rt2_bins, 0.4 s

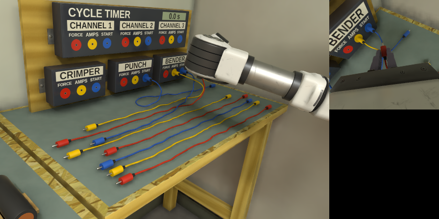R 709 -475 102, 35 -67 -65, -89 -46 -1, 15. Base. Camera 474 673 378, 29 -88 -38, -93 -35 9

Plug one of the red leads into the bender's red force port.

0 159 148 125 129 128 187 255 128 128 128
